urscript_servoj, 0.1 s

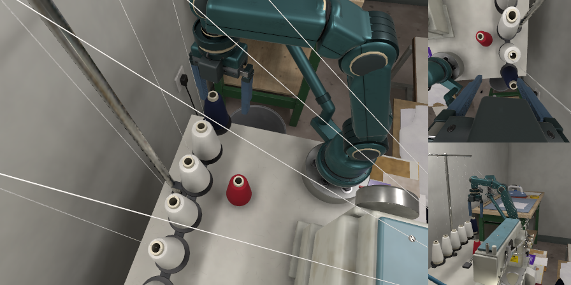R joints 37 15 68 1 98 -72, 190 -191 994, 0 2 -100, 58 -82 -1, 80. Camera 321 96 1424, -15 -44 -89, -88 47 -9
servoj([0.6533, 0.2551, 1.1857, 0.0163, 1.7079, -1.2647])
rq_move(0)

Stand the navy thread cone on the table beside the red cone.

servoj([0.7425, 0.3977, 1.1275, 0.0008, 1.6128, -1.5132])
